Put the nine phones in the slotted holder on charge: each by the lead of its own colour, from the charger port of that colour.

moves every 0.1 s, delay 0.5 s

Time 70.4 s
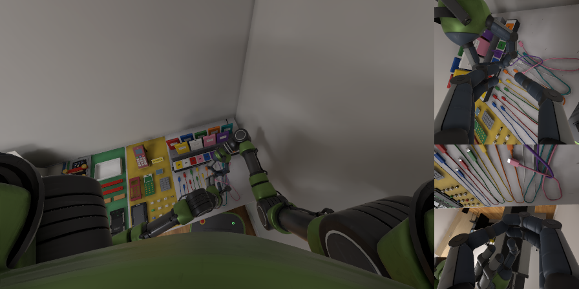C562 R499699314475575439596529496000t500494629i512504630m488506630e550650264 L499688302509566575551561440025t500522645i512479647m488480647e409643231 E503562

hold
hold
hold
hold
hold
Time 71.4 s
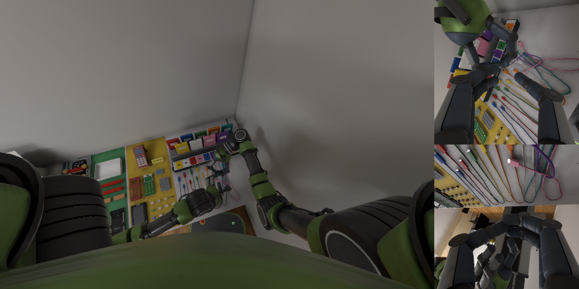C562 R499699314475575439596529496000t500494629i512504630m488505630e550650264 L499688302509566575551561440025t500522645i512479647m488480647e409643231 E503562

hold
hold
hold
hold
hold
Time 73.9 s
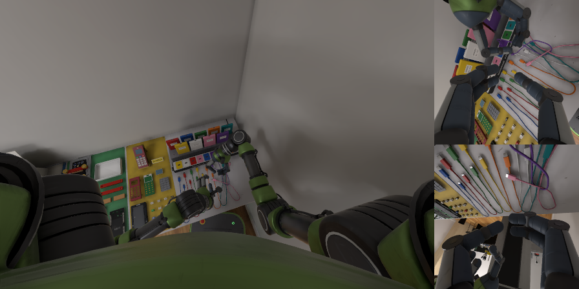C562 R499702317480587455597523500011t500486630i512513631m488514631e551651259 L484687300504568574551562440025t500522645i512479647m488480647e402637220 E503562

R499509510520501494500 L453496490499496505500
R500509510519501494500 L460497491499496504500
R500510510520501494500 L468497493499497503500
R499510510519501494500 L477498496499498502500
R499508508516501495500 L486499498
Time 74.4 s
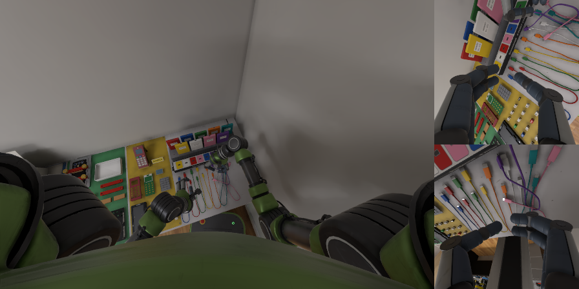C562 R498706323489598483599512504012t500485629i512514631m488514631e552652252 L461686297496570572550564441025t500522645i512479647m488480647e411626193 E503562

R499505506512501496500
hold
R499501502
hold
hold
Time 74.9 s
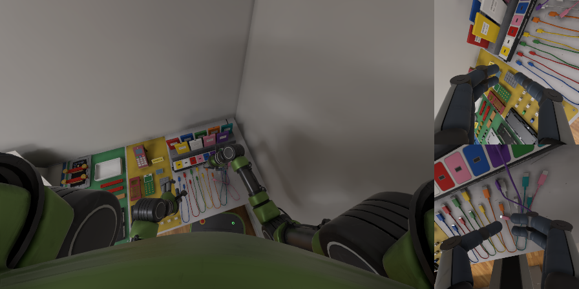C562 R498710327497600508600502505012t500485629i512514631m488514631e554653246 L448685294491570571549565442025t500522645i512479647m488480647e443621180 E503562

hold
R505502498499496500500t500497500i500503500m500502500
R509505497498492499500t500493500i500507500m500507500
R516509495496486499500
R521512494495481498500m500505500
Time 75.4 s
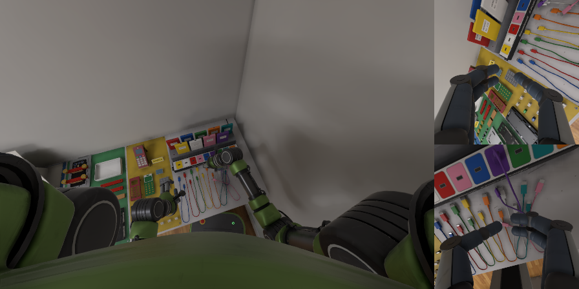C562 R498711329499599514600500504012t500485629i512514631m488514631e555653245 L448685294490570571549565442025t500522645i512479647m488480647e446621180 E503562

R524514493494477498500
R526515492493475498500
R526514492493475498500
R526515492493476498500
R522518493494480499500 L500499499
R517521495496484499500
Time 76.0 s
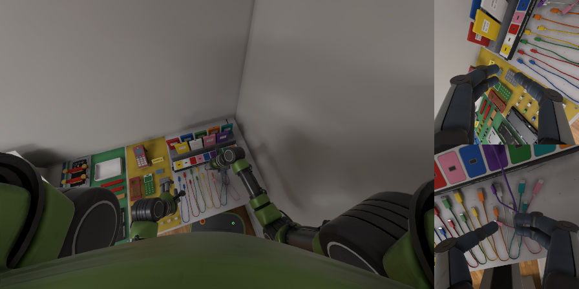C562 R502714327499599510598499519025t500478629i512521631m488521631e554653246 L448685294490570571549565442025t500522645i512479647m488480647e446621180 E503562

R510524497497490499500
R505526498
R502524499
R501520499
R500513499
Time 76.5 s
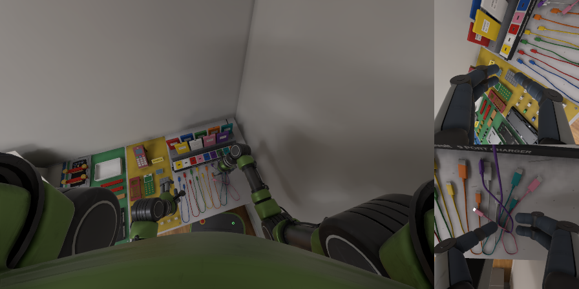C562 R512720324499600502588500548026t500478629i512521631m488521631e553653250 L448685294490570570549565442025t500522645i512479647m488480647e446621180 E503562

R500507499
hold
Rt500504500i500496500m500495500
Rt500505500i500495500
Rt500505500i500495500m500495500
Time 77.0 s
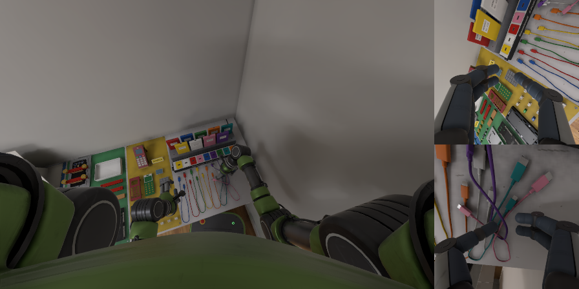C562 R514729323500600499584500554026t500478629i512521631m488521631e552652253 L448685294490570570549565442025t500522645i512479647m488480647e446621180 E503562

Rt500505500i500495500m500495500
Rt500505500i500495500m500495500
Rt500505500i500495500m500495500
Rt500505500i500495500m500495500
Rt500505500i500495500m500495500
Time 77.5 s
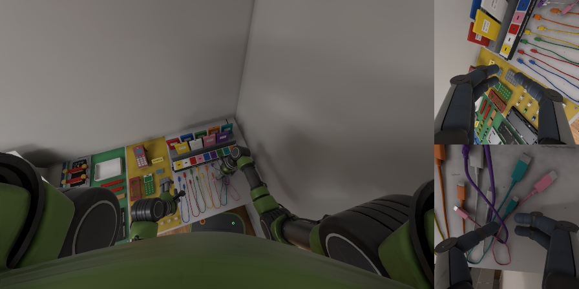C562 R514730323500600500584500554019t500481629i512518631m488517631e552652253 L448685294490570570549565442025t500522645i512479647m488480647e446621180 E503562

Rt500505500i500495500m500495500
Rt500505500i500495500m500495500
Rt500501499i500499499m500499499
R501496499500501500500t500503499i500498499m500497499
R503491499500503500500t500504497i500496498m500496498
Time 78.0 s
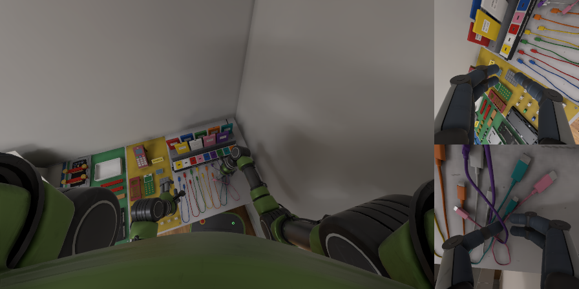C562 R514730323500600500584500554006t500488629i512511631m488511631e552652253 L448685294490570570549565442025t500522645i512479647m488480647e446621180 E503562

R505483498500506500500t500505497m500495498
R507477497500509500500i500496498
R509475497500512500500
R512477497500514500500t500503499
R515485497500518500500
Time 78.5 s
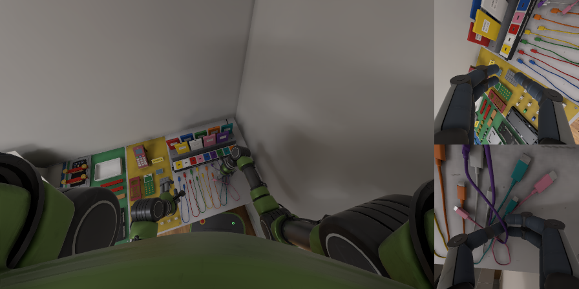C562 R514730323500600500585500553000t500493629i512507630m488506630e552652253 L448685294490570570549565442025t500522645i512479647m488480647e446621180 E503562

R517492498500520500500
R518498497500523500500
R519501498500524500500t500503498
R519502497500524500500i500497499m500497499
R519503498500524500500
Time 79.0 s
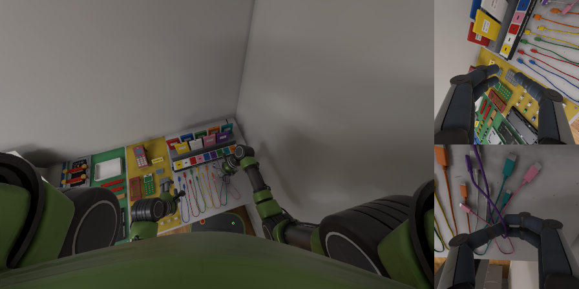C562 R517722322500600500591500541000t500495628i512504629m488504630e554653247 L448685294490570570549565442025t500522645i512479647m488480647e446621180 E503562

R519504497501523500500
R517506497501522499500
R514512497500518499500
R510518497500514499500
R506525497500509500500
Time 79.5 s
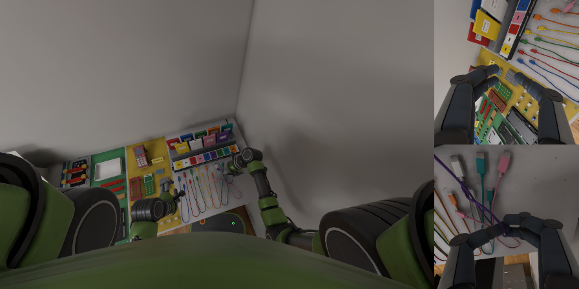C562 R524721321500600499599501512000t500496628i512504629m488504630e556653239 L448685294490570570549565442025t500522645i512479647m488480647e446621180 E503562

R503527497501506500500
R501525498501504500500
R501519498500503500500
R501512499t500498500i500503500m500503500
Rt500488502i500512501m500512501
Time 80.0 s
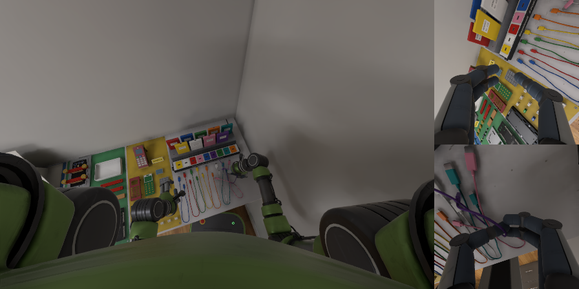C562 R529725321500600499599500487000t500496628i512504629m488503630e556652235 L448685294490570571549565442025t500522645i512479647m488480647e446621180 E503562

Rt500481502i500518501m500517501
Ri500517501m500517501
Rm500511500
Ri500505500
hold
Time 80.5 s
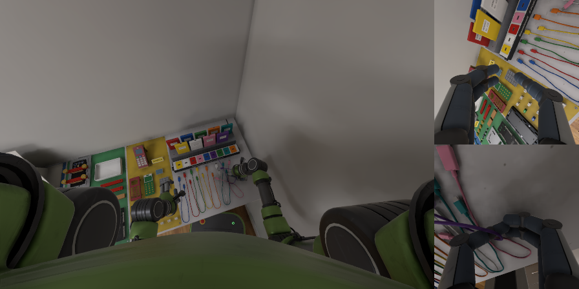C562 R530733320500600500598500482000t500495628i512505630m488505630e556652235 L448685294490570571549565442025t500522645i512479647m488480647e446621180 E503562

R500499500t500499500
R500496500
R500492500
R500484500
R500478500
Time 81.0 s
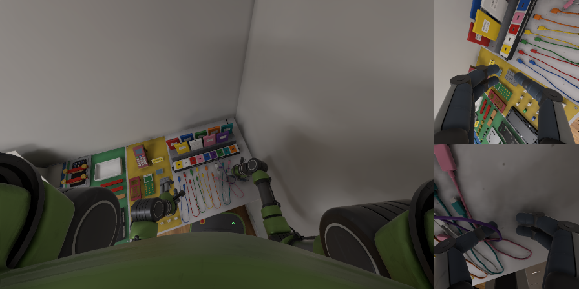C562 R530734320500600500598500482029t500477630i512523631m488522631e556652235 L448685294490570571549565442025t500522645i512479647m488480647e446621180 E503562

R500472502502499500500
R499470503504497499500t500505500i500496500m500496500
R499470507508494499500i500495500m500495500
R499471509510492499500t500505500m500495500
R499476510510493499500t500505500i500495500m500495500
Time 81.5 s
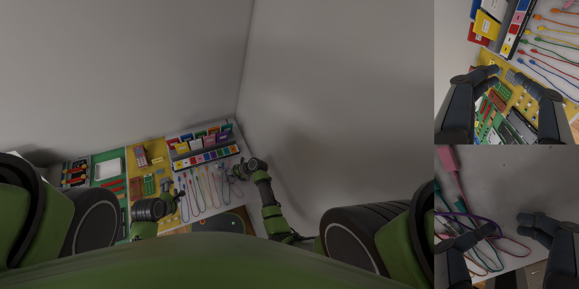C562 R530731320500600500598500482030t500476630i512523631m488523631e556652234 L448685294490570570549565442025t500522645i512479647m488480647e446621180 E503562

R500482508508494499500t500501499i500499500m500499500
R500489505505496499500t500503498i500498499m500498499
Rt500502500i500497500m500498500
R500498501t500502500i500499500m500499500
Rt500503499i500498499m500498499
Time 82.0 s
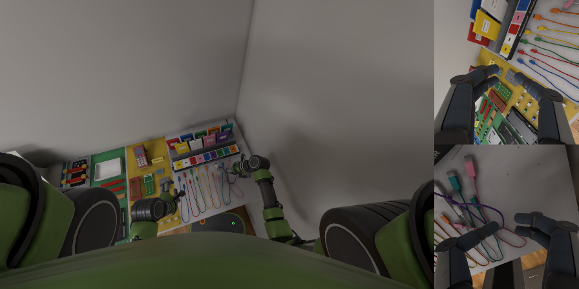C562 R530720322501600508599500488021t500481630i512519630m488518631e556652231 L448685294490570571549565442025t500522645i512479647m488480647e446621180 E503562

Rt500499500i500500501m500500501
Rt500501500i500499500m500499500
Rt500502500i500498500m500498500
R498501501500496500500t500500499i500501499m500501499
R496501503499492500500t500494500i500506500m500506500
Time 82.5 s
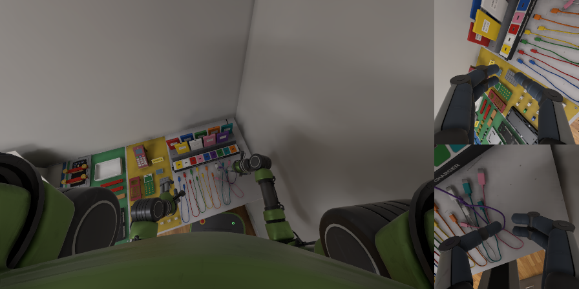C562 R530716324501599514600500492014t500484629i512515631m488515631e557652230 L448685294490570571549565442025t500522645i512479647m488480647e446621180 E503562

R493502505498486499500t500489501i500509500m500509500
R491503507496481499500i500508501m500508501
R489503508496477499500
R488504508495475499500
R488504507495474499500
R488504508495474499500
R488503508495475499500
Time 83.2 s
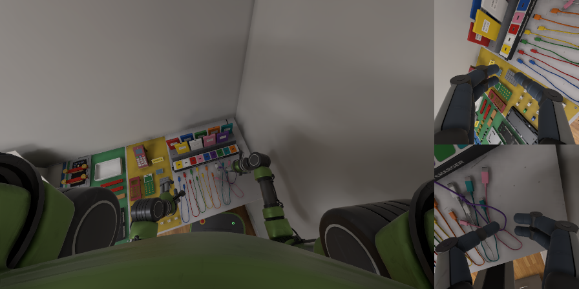C562 R528717325500599512600499504027t500477629i512521630m488522630e556652234 L448685294490570571549565442025t500522645i512479647m488480647e446621180 E503562

R488503508496475499500
R488504507496475499500
R489506507496477499500
R491511505497482499500
R494517503498488499500
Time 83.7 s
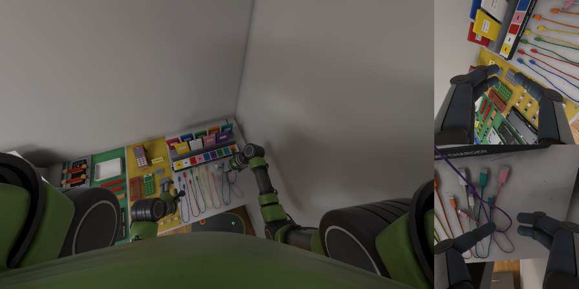C562 R524718328499600506593499537031t500475629i512523631m488524631e554653247 L448685294490570570549565442025t500522645i512479647m488480647e446621180 E503562

R497523502499493499500
R499526501
R500524500
R500520499
R500513499
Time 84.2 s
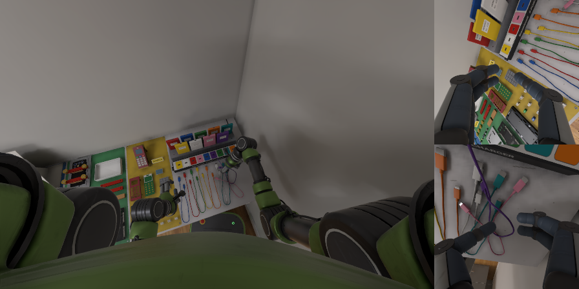C562 R520722330499600501579500561031t500475629i512523631m488524631e552652257 L448685294490570570549565442025t500522645i512479647m488480647e446621180 E503562

hold
hold
Rt500504500i500496500m500496500
Rt500505500i500495500m500495500
Rt500505500i500495500m500495500
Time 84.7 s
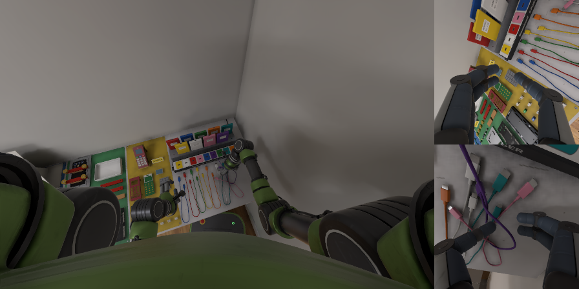C562 R519730331500600500577500563031t500475629i512523631m488524631e551651261 L448685294490570570549565442025t500522645i512479647m488480647e446621180 E503562

Rt500505500i500495500m500495500
Rt500505500i500495500m500495500
Rt500505500i500495500m500495500
Rt500505500i500495500m500495500
Rt500505500i500495500m500495500
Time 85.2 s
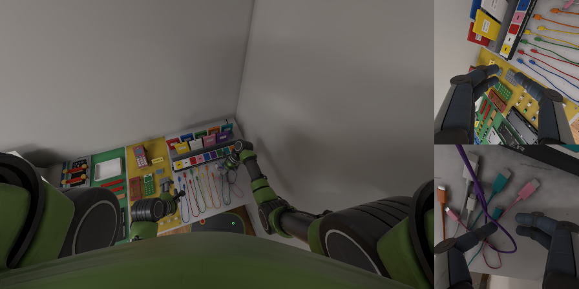C562 R519731331500600501577500563023t500479629i512520631m488520631e551651261 L448685294490570570549565442025t500522645i512479647m488480647e446621180 E503562

Rt500505500i500495500m500495500
Rt500505500i500495500m500495500
Rt500505500i500495500m500495500
Rt500505500i500495500m500495500
R500499500t500501499i500499499m500499499
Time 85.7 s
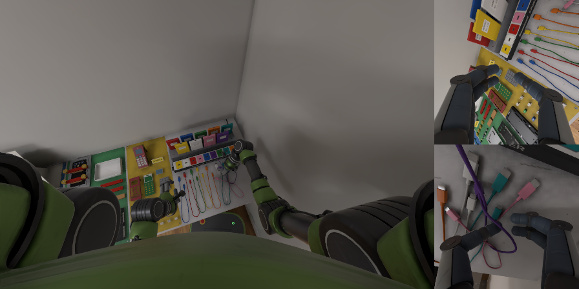C562 R519731331500600501577500563010t500486629i512513631m488513631e551651261 L448685294490570570549565442025t500522645i512479647m488480647e446621180 E503562

R501496499500501500500t500503499i500497499m500497499
R502491499500503500500t500504497i500496498m500496498
R504484498500505500500t500505497
R506478497500507500500
R508474496500509500500i500497499m500497499
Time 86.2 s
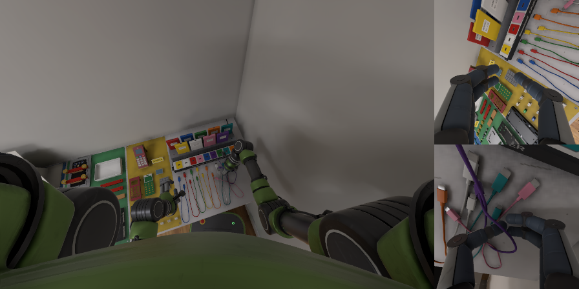C562 R519731331500600501577500563000t500493629i512506631m488507631e551651261 L448685294490570570549565442025t500522645i512479647m488480647e446621180 E503562

R510475495500511500500t500503499
R512480496500514500500
R513487496500518500500
R515494497500521500500t500504499
R516499497499523500500t500504498
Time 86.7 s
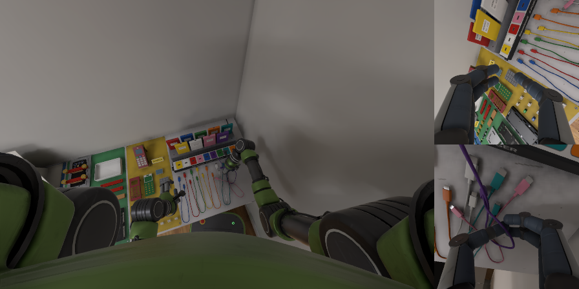C562 R521725330500600500581500558000t500495627i512504630m488504630e552652257 L448685294490570570549565442025t500522645i512479647m488480647e446621180 E503562

R517501497500524500500
R517502497500525500500i500497498m500497498
R517502497500525500500
R516502497500524500500
R514502497500520500500
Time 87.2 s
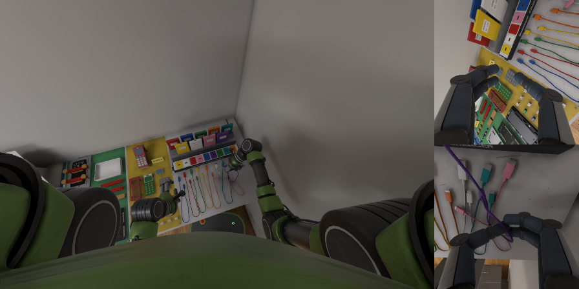C562 R526720329500600500593500538000t500496628i512504630m488504630e554653251 L448685294490570570549565442025t500522645i512479647m488480647e446621180 E503562

R510501498500515500500
R506501499500509500500
hold
R502500500
hold
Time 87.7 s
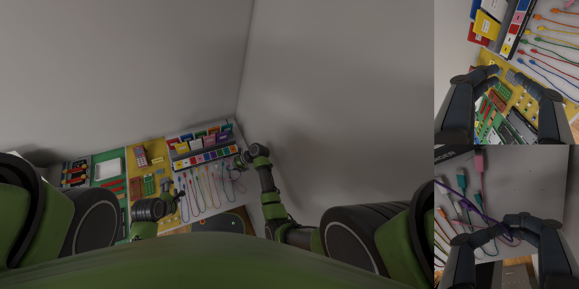C562 R532721328500600500600500507000t500496628i512504630m488504630e555653244 L448685294490570570549565442025t500522645i512479647m488480647e446621180 E503562

hold
hold
hold
hold
hold
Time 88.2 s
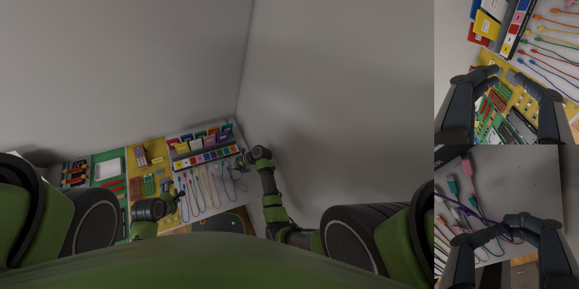C562 R534721328500600500600500499000t500496628i512504630m488504630e555653242 L448685294490570570549565442025t500522645i512479647m488480647e446621180 E503562

R499496500
R497492500
R495485500
R494479501
R494475502501501500500
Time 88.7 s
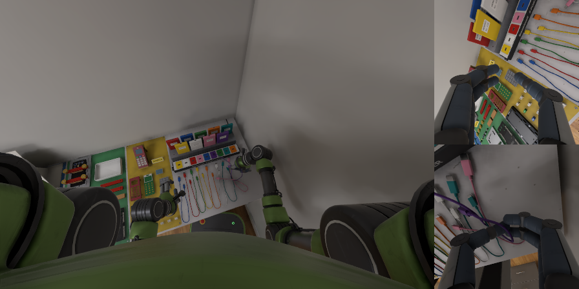C562 R534721328500600500600500499000t500496628i512504630m488504630e555653242 L448685294490570570549565442025t500522645i512479647m488480647e446621180 E503562

R495475502500503500500
R501480503500507500500
R509486503500512500500
R516495504500516500500
R520503504500519500500
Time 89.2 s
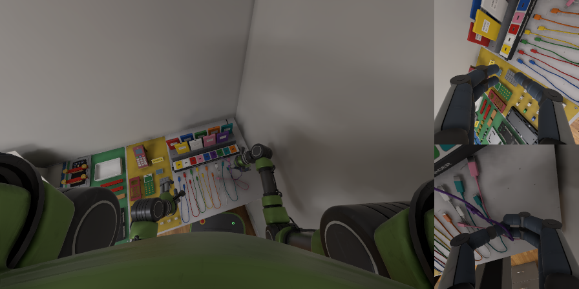C562 R532716328500600500600500499000t500496628i512504630m488504630e555653242 L448685294490570570549565442025t500522645i512479647m488480647e446621180 E503562

R521511504500519500500
R519517503501518500500
R515518502501514500500
R511516500501511500500
R507510500
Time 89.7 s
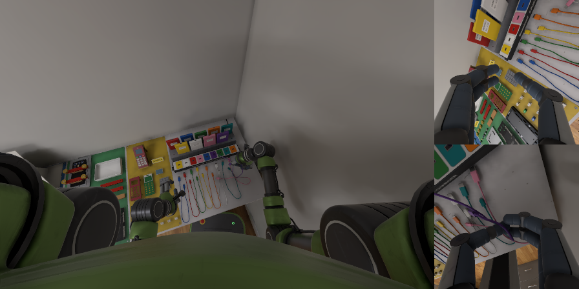C562 R535711329500600500599500484000t500496628i512504630m488504630e555653240 L448685294490570570549565442025t500522645i512479647m488480647e446621180 E503562

hold
hold
hold
hold
hold
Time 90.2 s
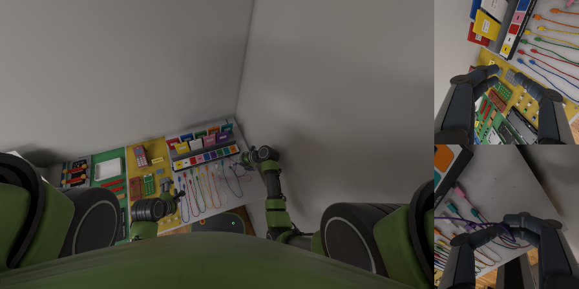C562 R541717330500600501594501465000t500496628i512504630m488504630e555653238 L448685294490570570549565442025t500522645i512479647m488480647e446621180 E503562

L507502505500500498500t500496500i500505500m500505500
L516504511500499494500
L530507521500499488500t500496500i500505500m500505500
L543510530500499483500t500495500i500505500m500505500
L553513537500499479500i500505500m500505500
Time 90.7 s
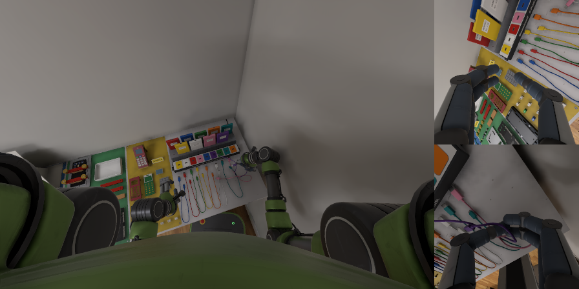C562 R541717330500600501594500465000t500496628i512504630m488504630e555653238 L448685294490570570549565442025t500522645i512479647m488480647e446621180 E503562

L560514541500499476500t500496500i500505500m500505500
L564515543500499475500t500495500i500505500m500505500
L565515544500499474500i500505500m500505500
L565515543499499474500t500495500i500505500m500505500
L564515543499499474500t500495500i500505500m500505500
